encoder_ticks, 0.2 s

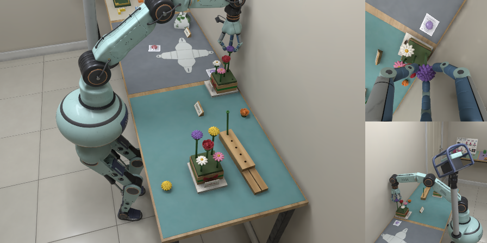R joints -24 41 52 -3 79 9, 582 250 1074, 2 0 -100, 96 27 2, 37, tips 0 -26 146, 22 11 145, -25 15 145. Torso joints 283. Base. Camera 366 -1094 1944, -1 69 -72, 100 1 -1
1779,2519,2642,2009,2944,2147,37,0,-26,146,22,11,145,-25,15,145,283,0,0,2048

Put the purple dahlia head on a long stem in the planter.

1778,2517,2650,2007,2935,2148,22,0,-16,142,9,5,140,-13,7,140,283,0,0,2048
